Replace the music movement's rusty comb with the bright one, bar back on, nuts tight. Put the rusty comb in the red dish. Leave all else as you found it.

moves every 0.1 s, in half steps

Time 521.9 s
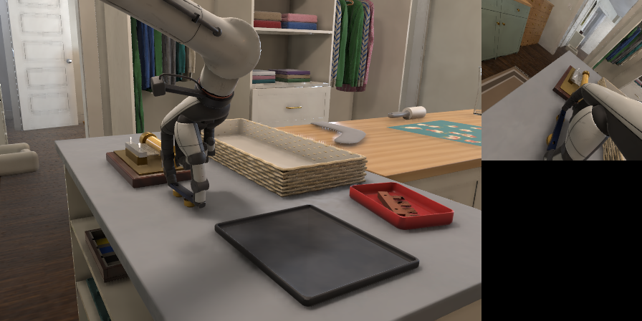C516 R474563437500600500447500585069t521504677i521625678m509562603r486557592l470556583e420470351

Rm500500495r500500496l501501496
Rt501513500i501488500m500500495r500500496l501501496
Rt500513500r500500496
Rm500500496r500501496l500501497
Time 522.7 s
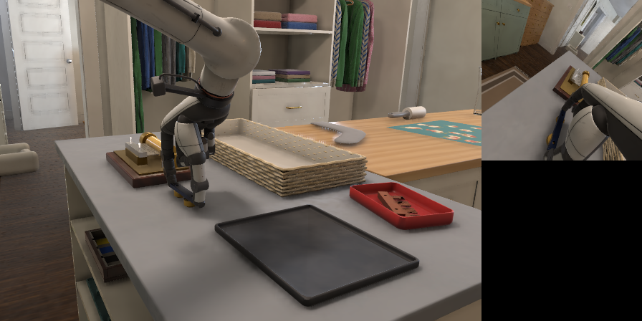C516 R474563437500600500447500585067t521505677i522625678m509561593r486558582l470558575e420470351

R501500498
R500490500m500502498r500502499l500501499
R497480501
R494470505
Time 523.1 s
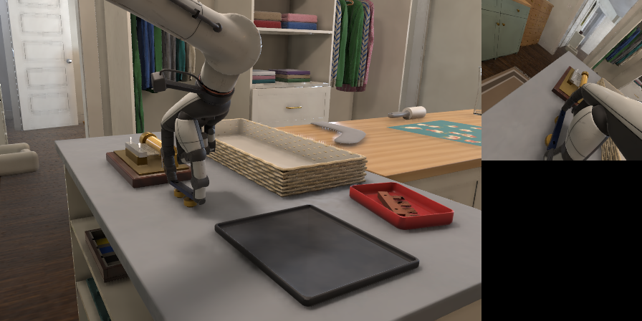C516 R474562437500600500447500585068t521505677i522625678m509563590r486559580l469559573e419469351

R492464512r499502499
R488452521
R481440528
R471438546500502500500
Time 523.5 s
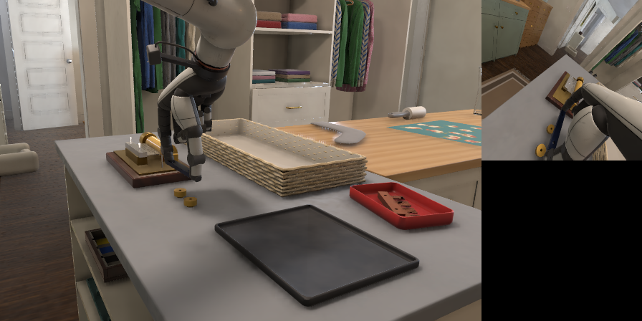C516 R472550442500600500447500585068t521505677i522625678m509564589r485561580l469559572e417469351

R461450560
R454472573500502500500
R450490580
R449500581502502501500
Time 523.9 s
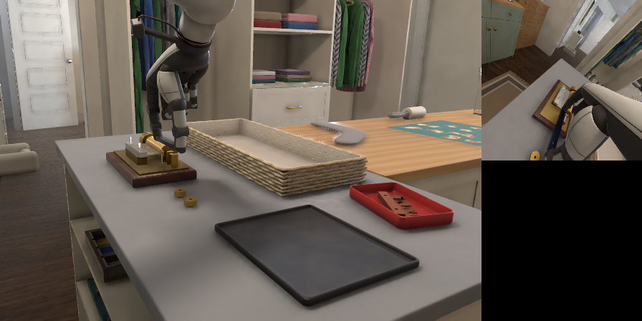C516 R462543458500600499448501585068t521505677i522625678m509564589r485561580l469559572e416470356

R447502580
R448502583503502499500
R450502580
R453502572503502499500
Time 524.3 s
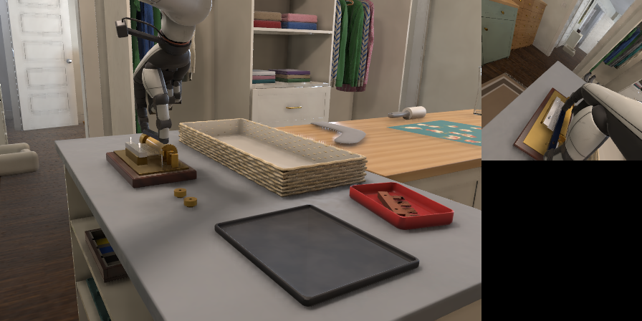C516 R451543476500600498449501586068t521505677i522625678m509564589r485561580l469559572e417473365

R460502562
R471510546504502501500
R485520526
R493516510
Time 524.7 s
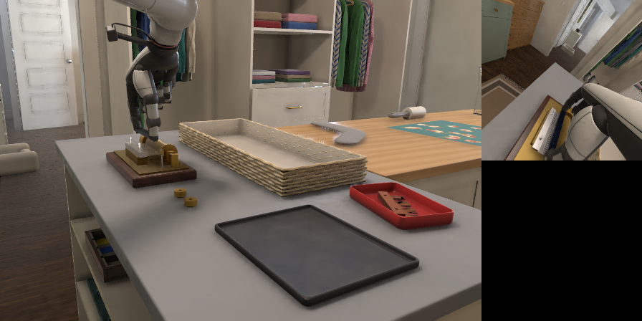C516 R444545487500600499450501587068t521505677i522625678m509564589r485561580l469559572e416476371

R499506502
hold
hold
hold
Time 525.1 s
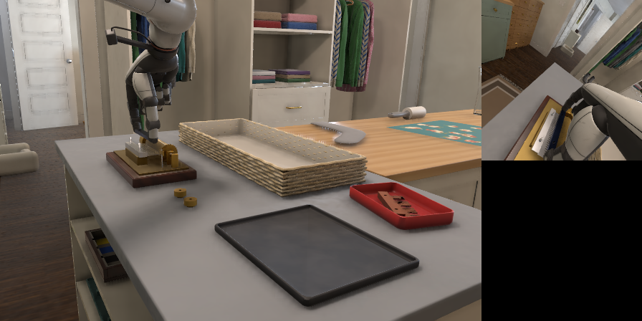C516 R444545487500600500450500587068t521505677i522625678m509564589r485561580l469559572e416476371

hold
hold
R486500488
R475500480500502500500
R474502482
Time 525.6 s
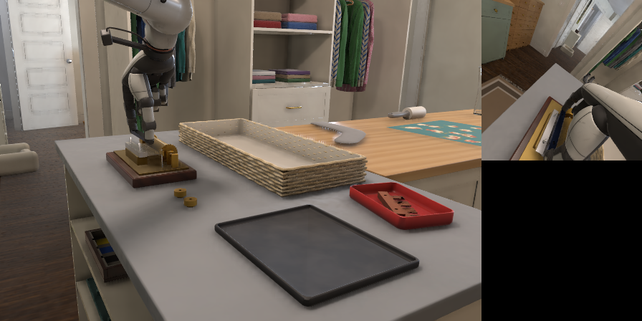C516 R442546485500600500451500587068t521505677i522625678m509564589r485561580l469559572e415474368

R484506489
R492506494
hold
hold
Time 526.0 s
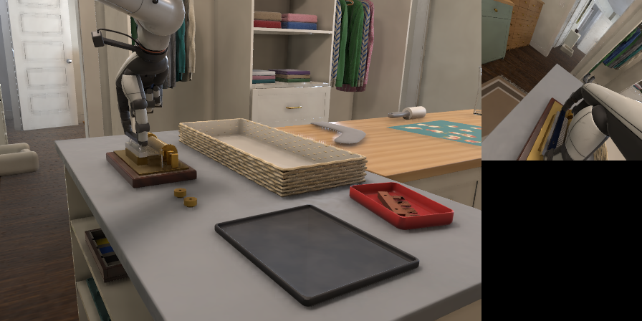C516 R439546484500600500451500587068t521505677i522625678m509564589r485561580l469559572e413473367

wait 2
R499502497
R499506497
R499510497
R499512497
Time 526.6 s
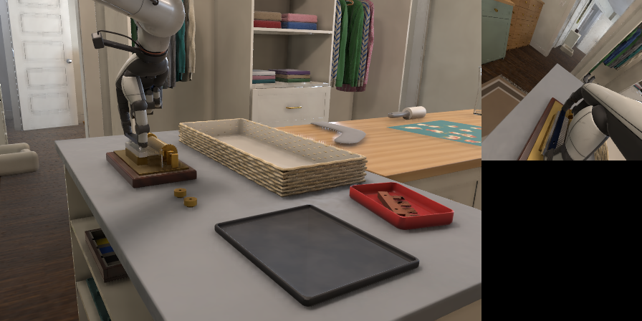C516 R439547484500600500451500587068t521505677i522625678m509564589r485561580l469559572e413473367

R499512497
R501512498t502512501i500487500
R499512497
R499512497
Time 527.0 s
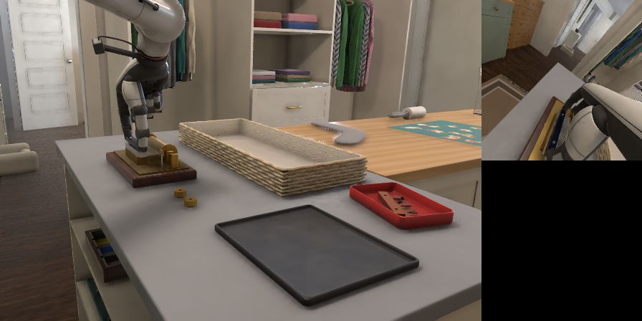C516 R439550484500600500451500587068t522505677i521625678m509564589r485561580l469559572e413473367

R499512497
R499510497
R499500497
hold
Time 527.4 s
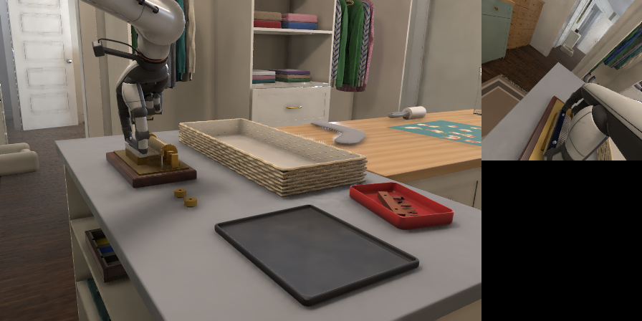C516 R439550484500600500451500587068t522505677i521625678m509564589r485561580l469559572e413473367

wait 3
Rt500512500
Rt500507500i501493500
Rt500501500i500499500
Rt500499500i500501500
Rt500498500i500501500
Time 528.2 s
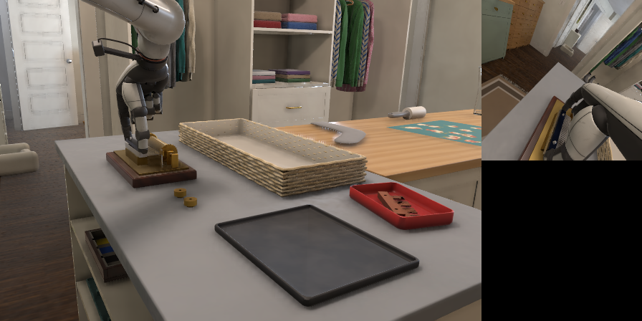C516 R439550484500600500451500587071t521503677i521627678m509564589r485561580l469559572e413473367

Rt501498500i500502500
Rt500497500i500502500
Rt500495500i500508500m500499505r500499502l501498503
Ri501509500m500499508r501495505l501497504
Rt500498500i501505500m500499508r500497508l501497508
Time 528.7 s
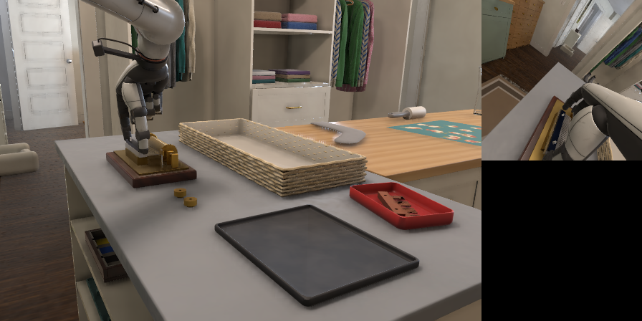C516 R439551484500600500451500587079t522498677i521635678m509563594r486559582l469557575e413473367

Rm500500508r500499505
Ri500499500m500499507r500500504l501499505
Rm500499506r500500503
R499494497r500500503l501500503
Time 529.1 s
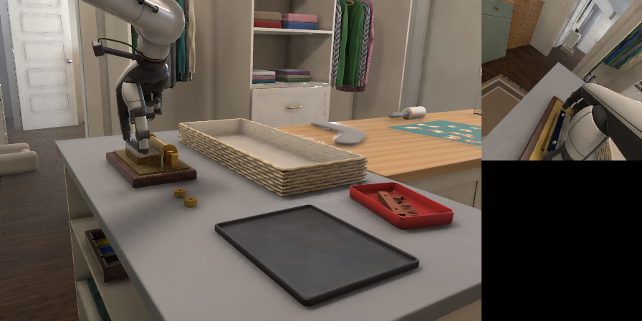C516 R439550484500600500451500587079t521498677i522635678m509562603r486557589l470555581e413473367

R501480498m500500502r500500503
R505464493500504500500t500504500i500495500r500500504l500500502
R511456484500514500500t500509500i500490500
R522460469500522500500t500511500i500488500
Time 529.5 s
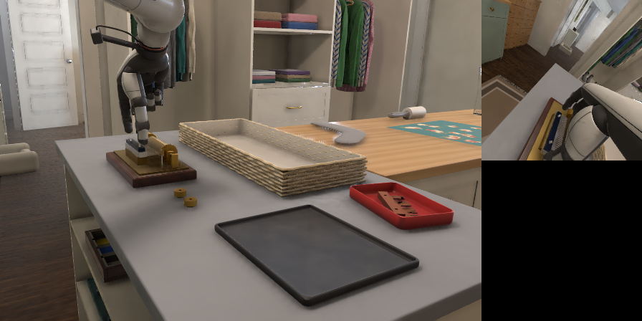C516 R440544482500600500455500589072t522502677i522630678m509562605r486557594l469555584e412472365

R535478453500528500500t500511500i500488500
R545494441501530498500t500510500i500488500
R549500436501532498500t500510500i500488500
R549500436500532500500t500509500i500488500
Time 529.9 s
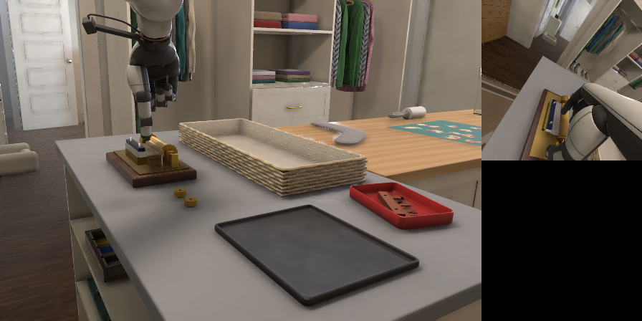C516 R448541473500600501473499596053t522514677i522616678m509562605r486557594l469555585e408468353

R549502436498532499500t500510500i500488500
R549502436498530499500t500510500i500489500
R546502437498530499500t500510500i500495500
R546506437498532499500t500499500i500499500
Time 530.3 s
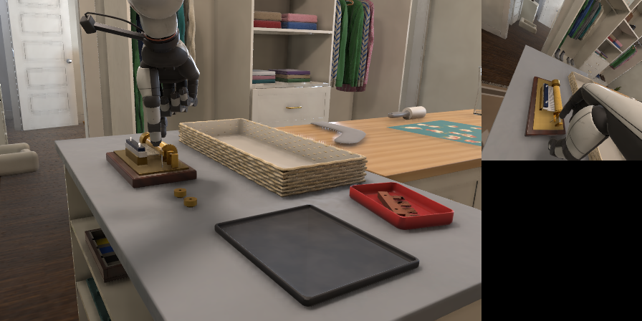C516 R460541457499600501501499600032t522528677i522601678m509562605r486557594l469555585e404465343

R541514443498530499500t500503499i500494499m500500499r500500499l501500499
R540528450497530498500t500503500i500498500m499500500r500501500l501500500
R531544458497530498500t500505500r500501500
R525554467499530497500t499500500m500500501r500500501
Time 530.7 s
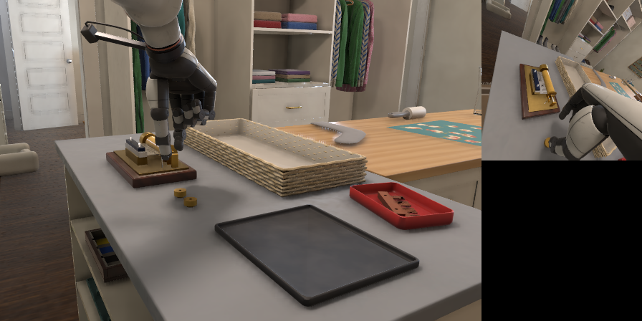C516 R468547446499600500524500597028t522531677i522599678m508562605r486558594l470555584e400464337

R519556472499526497500t500504499i500495499m500500499r500500499l500500499
R515550479499522497500t499501500i499500500m500500501r500499500l500500501
R510540485498516499500t500502500i499498500m500501500l500501500
R507528490498510499500i499502500m500500501l500500501
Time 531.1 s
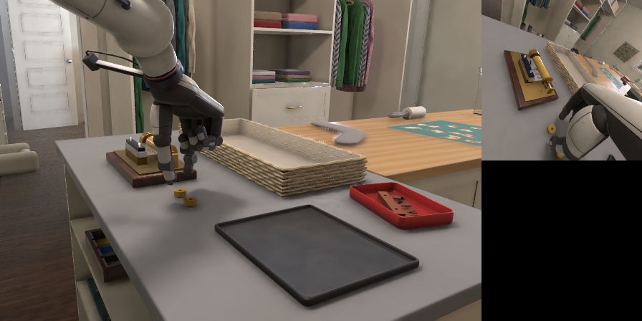C516 R472557442499600501540500591026t521533676i522598678m509562605r486557594l470555585e399464335

hold
R499504497499502497500i500501500
hold
R500502500r500501500
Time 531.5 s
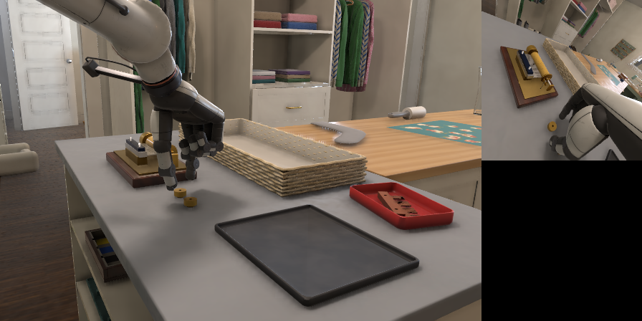C516 R472558441500600500543500590026t521533676i522599678m509561605r486557594l469555585e398464335

R500502500
hold
hold
R498510503
R494520508
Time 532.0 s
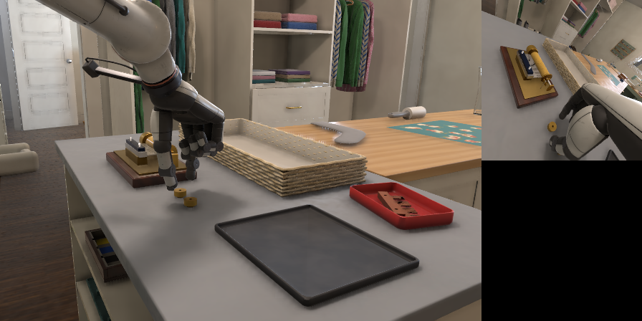C516 R472559441500600500543500590026t521533676i522599678m509561605r486557594l470555585e399464336

R494526505
R497526501
R498522499
R500520500t500502500i500498500
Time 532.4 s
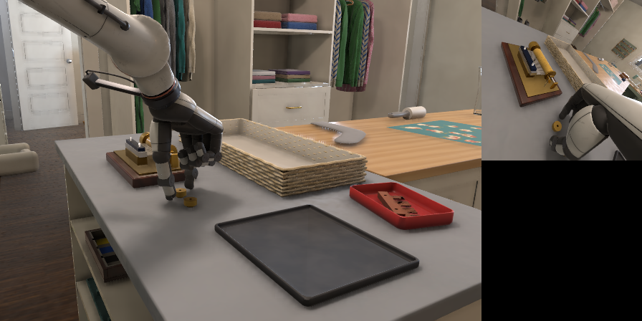C516 R472564442500600500543500590026t521533676i522599678m509561605r486557594l470555585e400464337

R500512500t500508500i500492500
Rt500511500i500488500
Rt500511500i500488500
R499506497499500502500t500501500i500497499l501500499
